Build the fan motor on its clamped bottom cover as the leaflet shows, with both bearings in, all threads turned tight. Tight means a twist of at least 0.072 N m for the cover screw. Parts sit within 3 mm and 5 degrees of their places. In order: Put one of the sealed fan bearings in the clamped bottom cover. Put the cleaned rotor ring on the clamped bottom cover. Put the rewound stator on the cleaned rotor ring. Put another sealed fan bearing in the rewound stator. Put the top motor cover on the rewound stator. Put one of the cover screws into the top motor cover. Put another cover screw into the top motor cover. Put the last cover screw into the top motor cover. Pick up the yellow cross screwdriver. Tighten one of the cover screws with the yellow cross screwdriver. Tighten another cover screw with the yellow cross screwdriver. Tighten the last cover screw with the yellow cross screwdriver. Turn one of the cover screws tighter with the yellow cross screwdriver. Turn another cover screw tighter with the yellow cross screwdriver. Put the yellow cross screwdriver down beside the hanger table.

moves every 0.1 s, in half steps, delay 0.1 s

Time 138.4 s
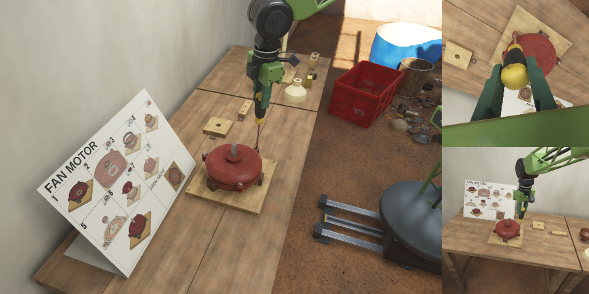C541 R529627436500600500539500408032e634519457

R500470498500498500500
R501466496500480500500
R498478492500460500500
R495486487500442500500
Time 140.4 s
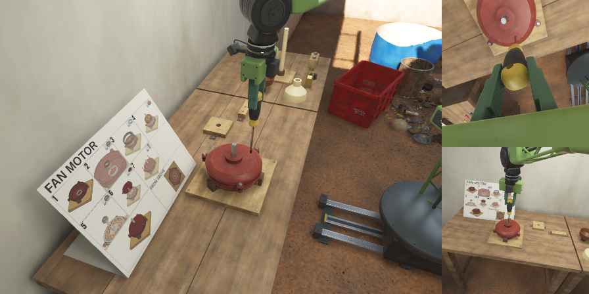C541 R523616419499600499540501591032e631523448

R491496477500426502500
R491498479500426500500
R489500480500424500500
R491500479502424500500
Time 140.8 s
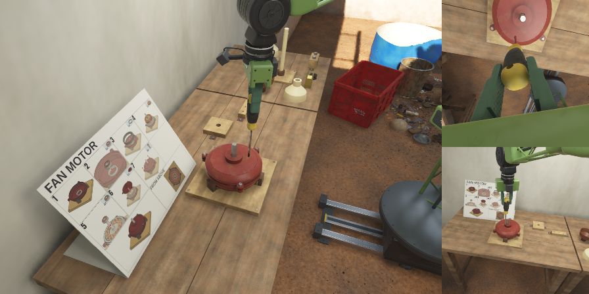C541 R521616414499600499478501598032e629525445

R491500479502424500500
R491500477500424502500
R491500479500424502500
R493500479500424500500
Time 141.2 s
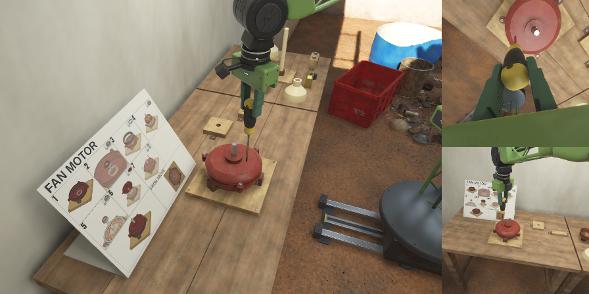C541 R519616409498600499429499571032e628528443

R491502477502424500500
R491504477502424500500
R491502479500424502500
R489502480500426502500
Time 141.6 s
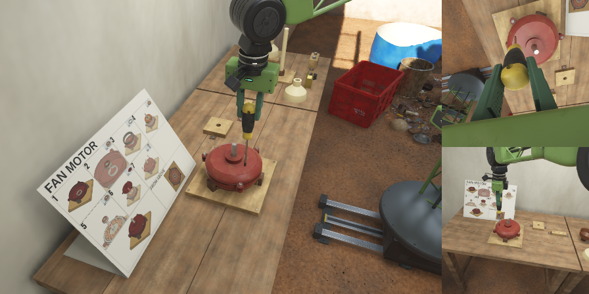C541 R517616405499600500404499528032e626531440

R491502479500426500500
R491508477502424500500
R491508479502426500500
R494508481502432500500
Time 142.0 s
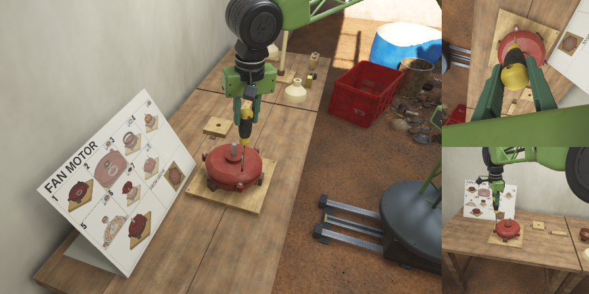C541 R515617401499600500404499473032e624534438

R493512485500444500500
R494520491500466500500
R497528495500486500500
R499522496500496500500
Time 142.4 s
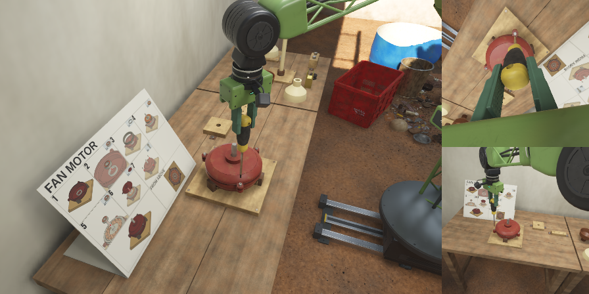C541 R514621398499600500418499442032e622537435

hold
hold
hold
hold
R500508500500504498500
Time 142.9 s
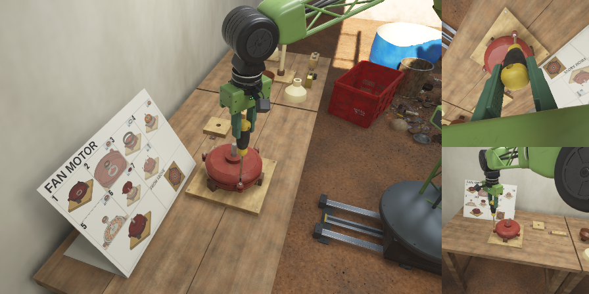C541 R514623397499600500419499441032e621538435

R500518502500506498500
R498522502
R500514500500508500500
R500508498500534500500
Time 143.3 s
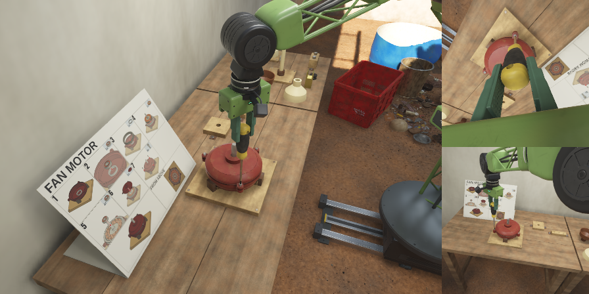C541 R514626398500600500416500445032e621539435

R500506498500564500500
R500506500500580500500
R500506500500582500500
R500506500500582500500
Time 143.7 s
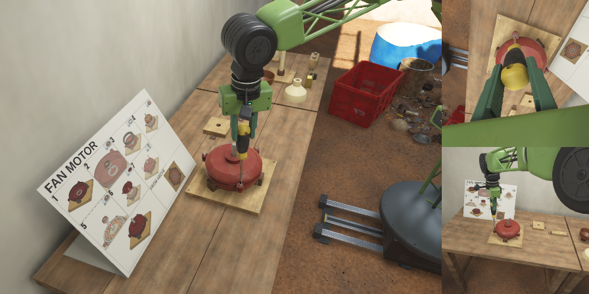C541 R514626398500600500401500487032e621539435

R500506500500582500500
R500506500500584500500
R500506500500584500500
R500506500500582500500
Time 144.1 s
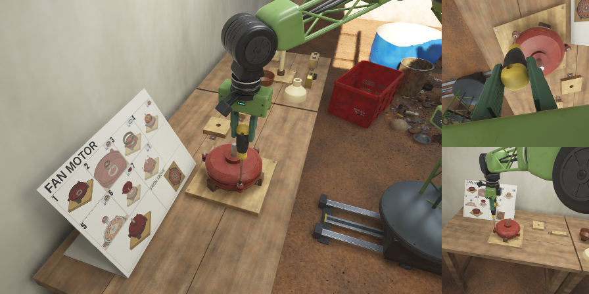C541 R514626398500600500412500547032e621539435

R498506500500582500500
R498506500500582500500
R500506500500584500500
R500506500500584500500
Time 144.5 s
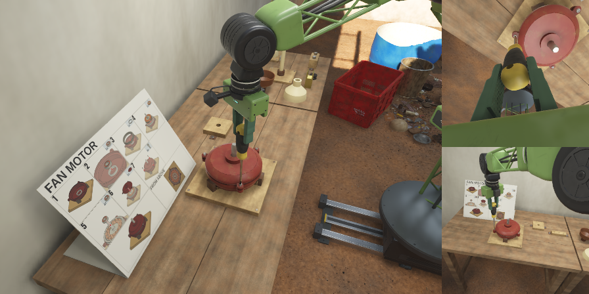C541 R514626398500600500454500589032e620539435

R500506498500582500500
R498506500500582500500
R500506500500582500500
R498506500500584500500
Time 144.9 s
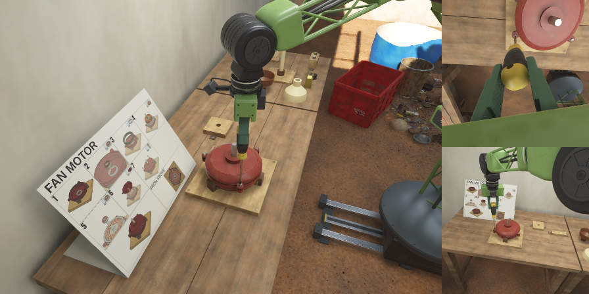C541 R514626397500600500513500599032e620539435

R500506500500584500500
R500506500500582500500
R500506500500582500500
R498506498502582500500
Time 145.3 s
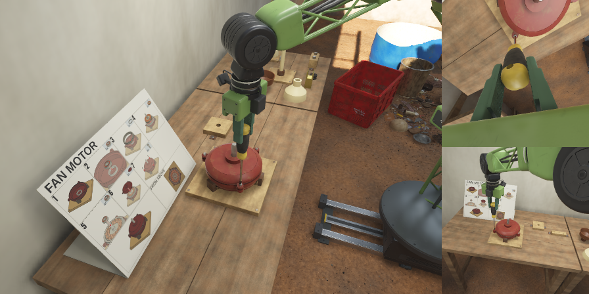C541 R514626398500600500573500569032e620539435

R498506500500584500500
R500506500500584500500
R500506500500582500500
R500506498502582500500
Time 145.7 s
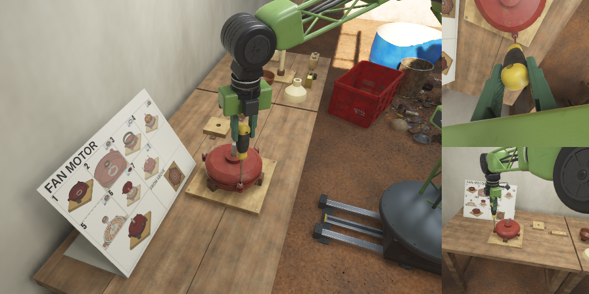C541 R514626398500600499598500522032e620539435

R500506500500582500500
R500506500500584500500
R498506500500584500500
R500506500500582500500
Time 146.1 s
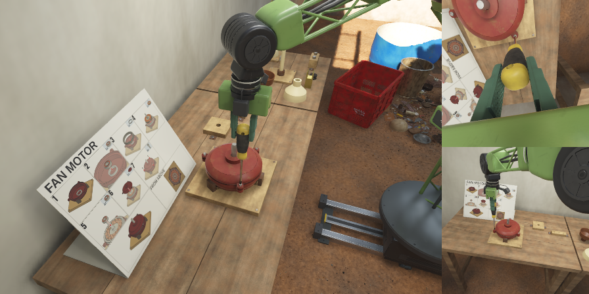C541 R514626397500600500589500455032e620539435

R500506500500582500500
R500504500500580500500
R500504500500556500500
R500504500500524500500
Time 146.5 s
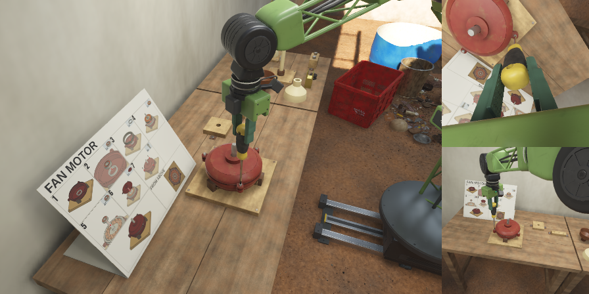C541 R514626397500600499554500416032e621539435

hold
hold
R500498500
R500492500500494500500
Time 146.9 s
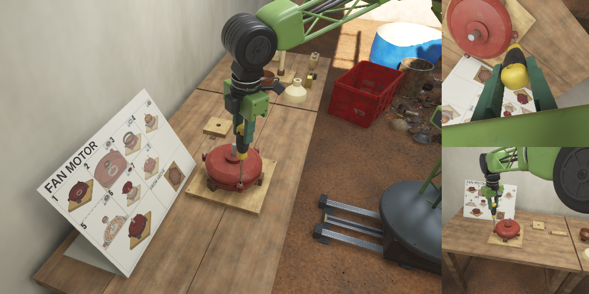C541 R514626397500600500552500415032e621539435

R500490500500466500500
R500494500500436500500
R500500500500422500500
R500500500500418500500
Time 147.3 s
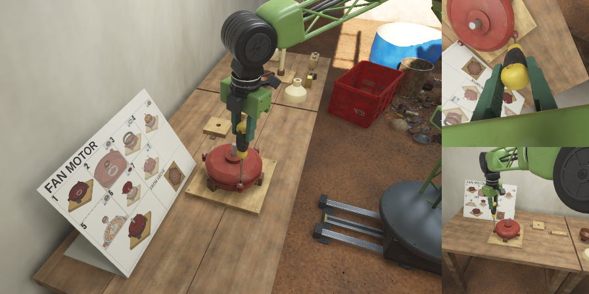C541 R514625397500600500577500436032e621539435

R500498500500418500500
R500500500500418500500
R500500500500418500500
R500498500500418500500
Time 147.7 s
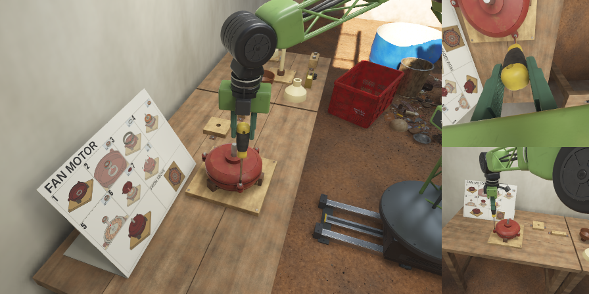C541 R514625397500600500600500491032e621539435

R500500500500418500500
R500500500500418500500
R500500500500418500500
R500500500500418500500
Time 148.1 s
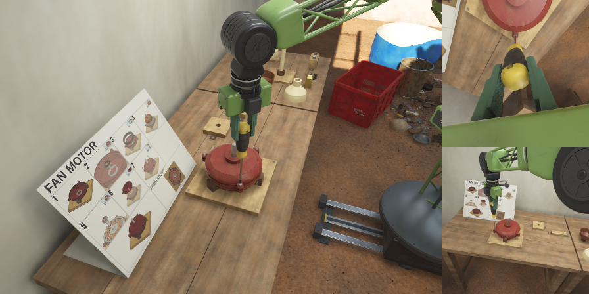C541 R514625397500600500582500557032e621539435

R500500500500418500500
R500498500500418500500
R500500500500418500500
R500500500500418500500
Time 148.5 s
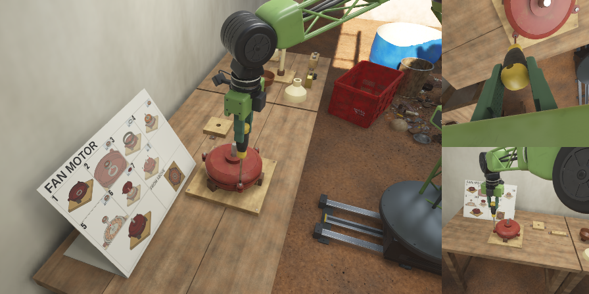C541 R514625397500600500535500594032e621539435

R500500500500420500500
R500498500500420500500
R500498500500418500500
R500500502500418500500
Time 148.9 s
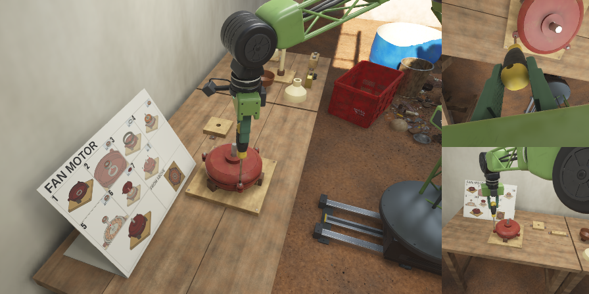C541 R514625397500600500475500597032e621539435

R500500502500418500500
R500500500500418500500
R500500498500418500500
R500500500500418500500
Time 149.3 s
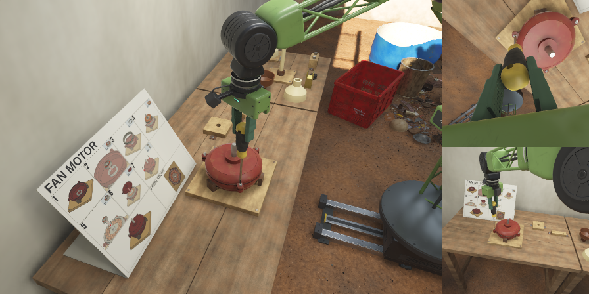C541 R514625397500600500424500565032e621539435

R500498500500418500500
R500498500500418500500
R500500500500418500500
R500500500500418500500
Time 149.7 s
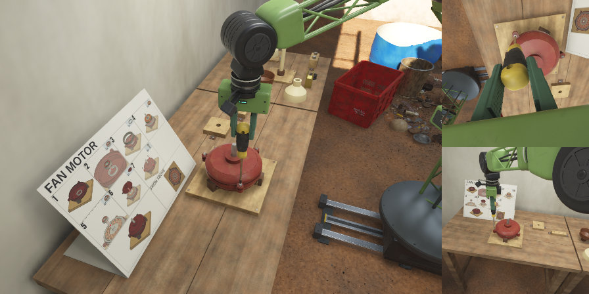C541 R514625397500600500400500509032e621539435

R500500500500418500500
R500500500500418500500
R500502500500428500500
R500508500500458500500
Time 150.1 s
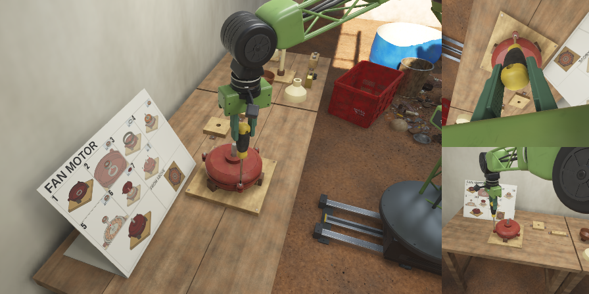C541 R514625397500600500412500453032e621539435

R500512500500496500500
R500508500500540500500
R500506500500570500500
R500506500500582500500
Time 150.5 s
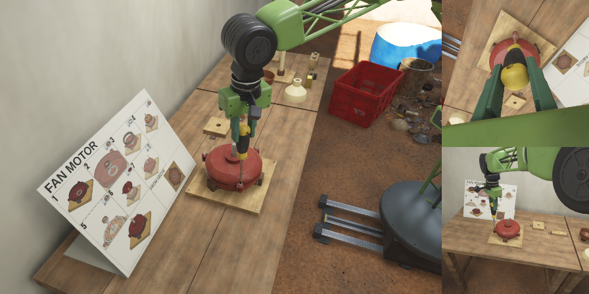C541 R514626397500600500406500465032e620539435

R500506500500584500500
R500506500500584500500
R500506500500584500500
R500506500500584500500
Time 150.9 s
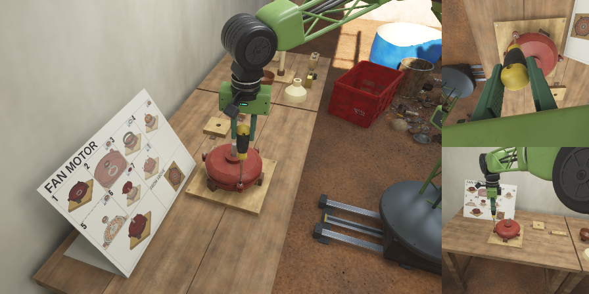C541 R514626397500600500403500525032e621539435

R500506500500584500500
R500506500500584500500
R498506500500584500500
R498506500500584500500
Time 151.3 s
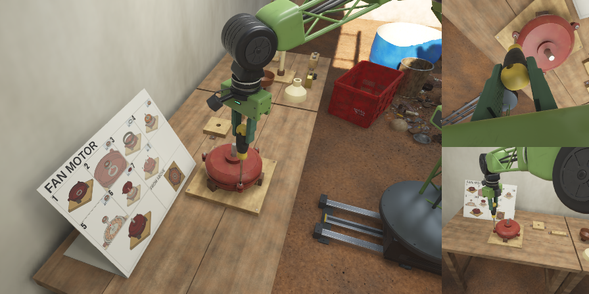C541 R514626397500600500435500576032e621539435

R500506500500586500500
R500506500500586500500
R500506500500584500500
R498506500500584500500
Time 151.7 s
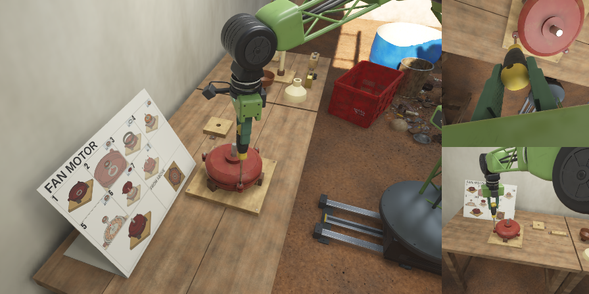C541 R514626397500600500491500600032e620539435

R500506500500584500500
R500506500500584500500
R500506500500584500500
R498506500500584500500
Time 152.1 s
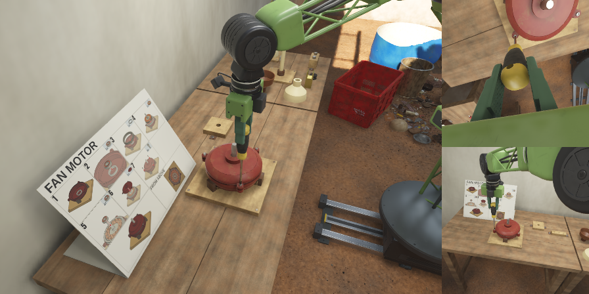C541 R514626397500600500550500587032e621539435

R500506500500584500500
R500506500500584500500
R500506500500584500500
R498506500500584500500
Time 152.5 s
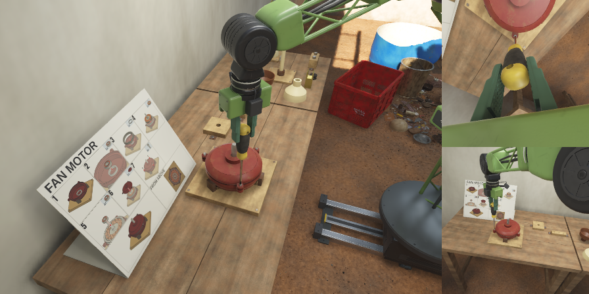C541 R514626397500600500590500543032e621539435

R500506500500586500500
R500506500500586500500
R500504500500584500500
R498504498502584500500
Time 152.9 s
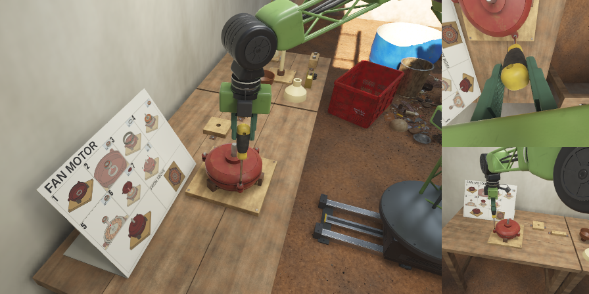C541 R514626398500600499597500475032e621539435

R500504500500584500500
R500504500500584500500
R500504500500584500500
R500504500500568500500
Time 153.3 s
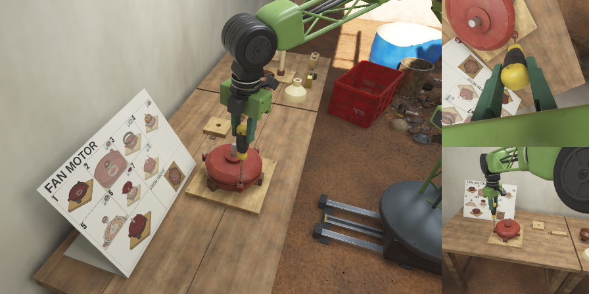C541 R514626398500600499570500429032e621539435

R500504500500536500500
hold
hold
hold
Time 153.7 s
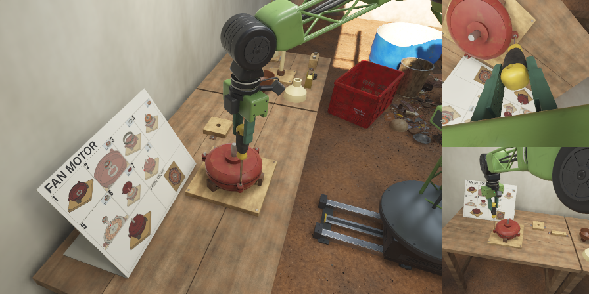C541 R514626397500600500552500414032e620539435

R500498500
R500492500500494500500
R500490500500466500500
R500494500500436500500
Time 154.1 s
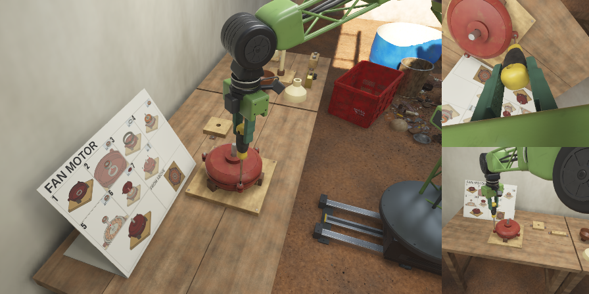C541 R514625397500600500561500420032e621539435

R500500500500422500500
R500500500500418500500
R500498500500418500500
R500500500500418500500
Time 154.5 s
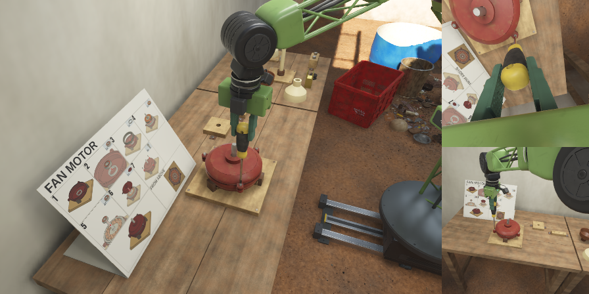C541 R514625397500600500595500468032e621539435

R500500500500418500500
R500498500500418500500
R500500500500418500500
R500500500500418500500
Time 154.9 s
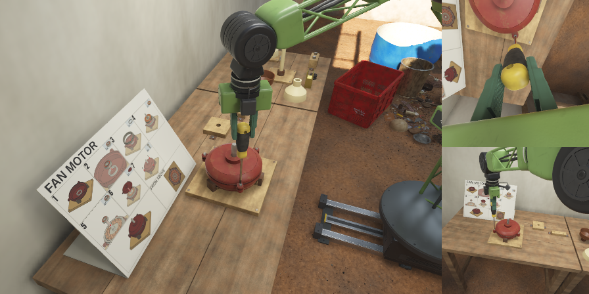C541 R514625397500600500596500529032e621539435

R500500500500418500500
R500498500500418500500
R500498500500418500500
R500500500500418500500
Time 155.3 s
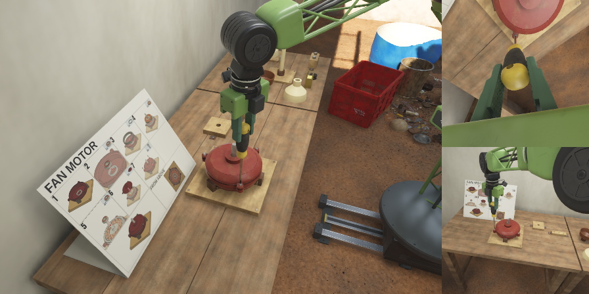C541 R514625397500600500568500574032e621539435

R500500500500418498500
R500500500500418498500
R500500500500420500500
R500500500500420500500
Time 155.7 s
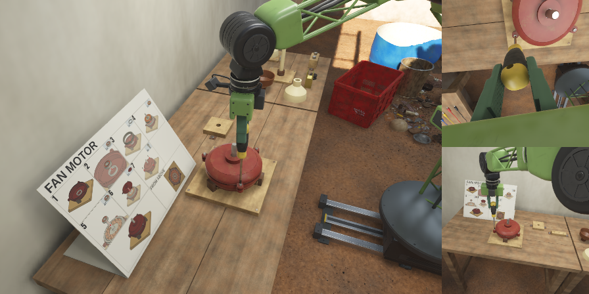C541 R514625397501600500513500599032e620539435

R500498500500418500500
R500500500500418500500
R502498502500418500500
R500500500500418500500
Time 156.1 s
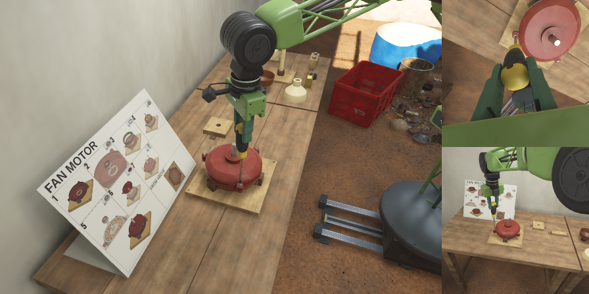C541 R514625397500600500448500585032e621539435

R500500500500418500500
R500500500500418500500
R500498500500418500500
R500500500500418500500
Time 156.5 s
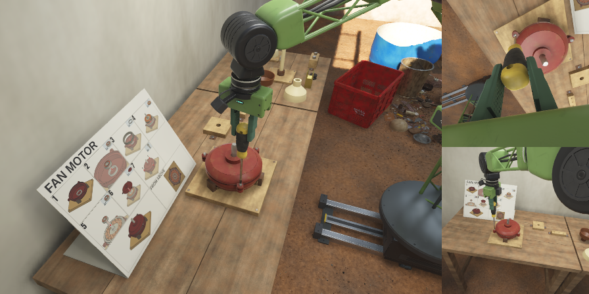C541 R514625397500600501411500547032e621539435

R500500500500418500500
R500500500498418500500
R500500500498418500500
R500498500500418500500
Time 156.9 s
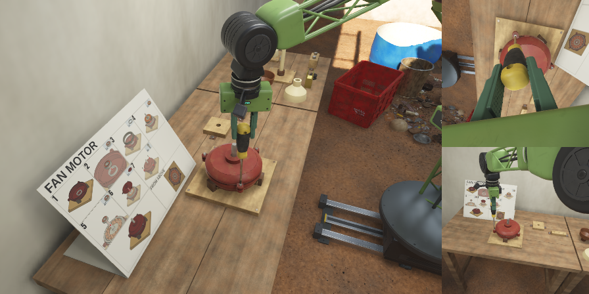C541 R514625397500600500401500487032e621539435

R500500500500428500500
R500510500500458500500
R500514500500496500500
R500508500500540500500
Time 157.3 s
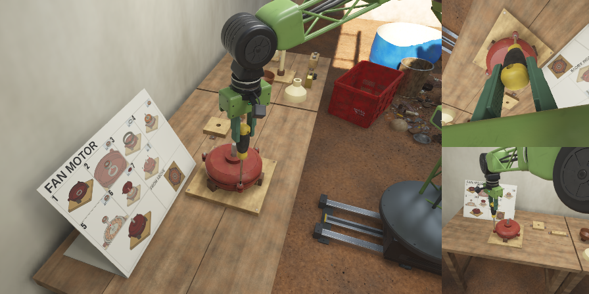C541 R514626398500600500413500450032e621539435

R500506500500570500500
R500506500500582500500
R500506500500584500500
R500506500500584500500
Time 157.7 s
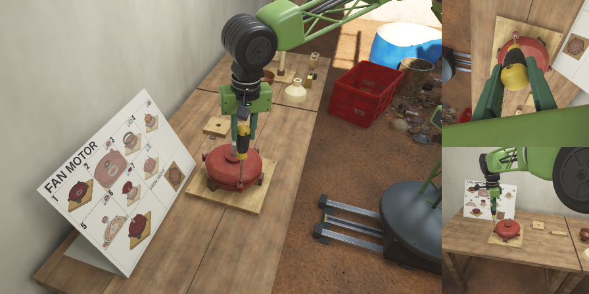C541 R514626397500600500400500503032e621539435

R498506500500584500500
R500506500500584500500
R500506500500584500500
R500506500500584500500
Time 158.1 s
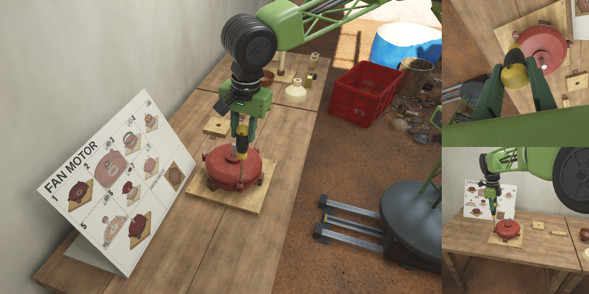C541 R514626398500600500420500560032e621539435

R498506500500584500500
R500506500500584500500
R500506500500584500500
R500506500500584500500
